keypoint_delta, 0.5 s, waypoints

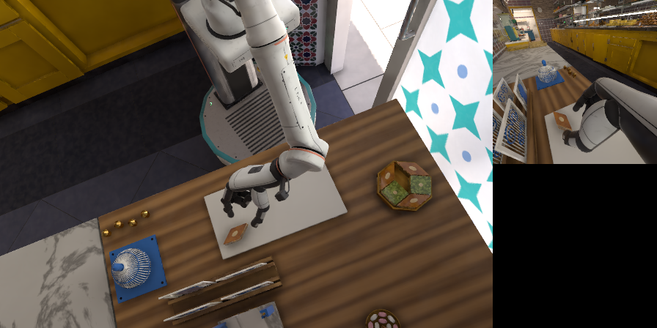R -181 923 163, -24 78 -58, -92 1 39, 32, tips 21 29 176, 21 105 178, 9 61 105, -14 57 94, -30 55 85. Base. Camera 1011, -17 93 33, 98 18 0

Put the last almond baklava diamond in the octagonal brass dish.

R483512487489499501498499500t500500500i500499500m500500500r500500500l500500500 B500500500
